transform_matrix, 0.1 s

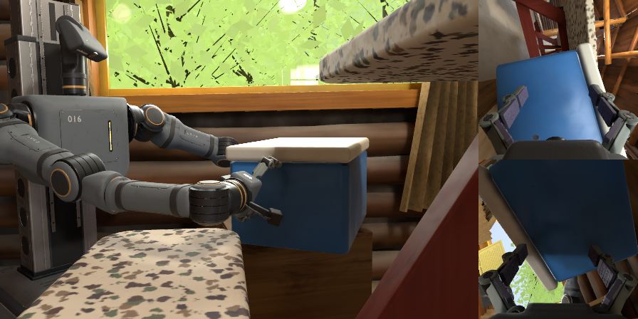R 596 170 548, -24 97 -3, -43 -13 -89, 106. L 508 630 534, 83 -54 11, -17 -6 98, 106. Camera 1153 -510 696, -68 73 -10, 73 68 -2
right matrix: 0.869 -0.432 -0.239 0.596 0.200 -0.135 0.971 0.170 -0.452 -0.892 -0.031 0.548; gripper: 0.106
left matrix: 0.526 -0.173 0.833 0.508 0.838 -0.063 -0.542 0.630 0.146 0.983 0.112 0.534; gripper: 0.106

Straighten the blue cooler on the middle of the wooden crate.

right matrix: 0.870 -0.432 -0.238 0.596 0.199 -0.134 0.971 0.171 -0.451 -0.892 -0.031 0.535
left matrix: 0.527 -0.173 0.832 0.508 0.837 -0.062 -0.543 0.630 0.146 0.983 0.112 0.521
